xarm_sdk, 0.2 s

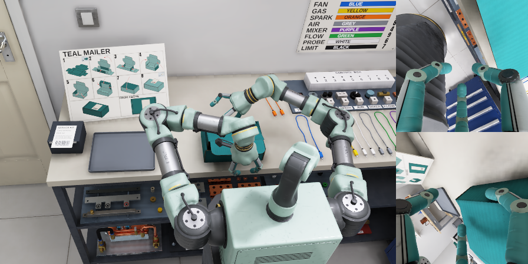R 608 48 924, 11 70 -70, -84 -32 -44, 88, tips 0 -52 147, 45 26 147, -45 26 147. L 334 -2 936, 13 -18 -97, 99 -1 14, 40, tips 0 28 147, 24 -14 146, -24 -14 147. Base. Camera -453 302 1977, 68 -11 -73, -12 -99 4
right.set_servo_cartesian([608.1, 47.7, 924.5, -147.8, 34.0, -50.0])
right.set_gripper_position(527)
right.move_thumb(0.0, -51.9, 146.6)
right.move_index(45.3, 25.8, 146.6)
right.move_middle(-45.2, 25.8, 146.8)
left.set_servo_cartesian([333.8, -2.3, 935.6, 171.9, 10.0, 87.8])
left.set_gripper_position(239)
left.move_thumb(0.0, 27.8, 146.7)
left.move_index(24.4, -14.1, 146.1)
left.move_middle(-24.0, -14.4, 146.6)
base.move(0.0, 0.0, 0.0)

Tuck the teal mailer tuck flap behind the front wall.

right.set_servo_cartesian([607.8, 48.0, 924.5, -147.8, 34.0, -50.1])
right.move_thumb(0.0, -51.9, 146.4)
right.move_index(45.0, 26.7, 146.2)
right.move_middle(-45.6, 25.9, 146.8)
left.set_servo_cartesian([338.5, -2.4, 916.5, 171.9, 10.0, 87.3])
left.move_thumb(0.0, 28.4, 146.3)
left.move_index(24.5, -14.1, 146.1)
left.move_middle(-23.8, -14.4, 146.6)
base.move(-0.1, 0.0, 0.0)
